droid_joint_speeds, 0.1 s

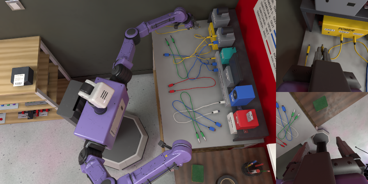R joints 139 26 66 82 90 121 -172, 489 -115 307, 0 0 -100, 0 -100 0, 94. L joints 130 106 59 65 -75 -63 -5, 404 821 60, 59 28 -76, 36 -93 -5, 10. Torso joints 687. Base. Camera 423 -268 1528, -17 32 -93, 95 31 -7

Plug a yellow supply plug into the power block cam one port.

[0.01, 0.01, 0.00, 0.01, 0.00, 0.00, 0.01, 0.00, -0.12, -0.49, -0.57, -0.31, 0.16, 0.65, -0.05, 1.00, 0.000, 0.000, 0.000, 0.00]
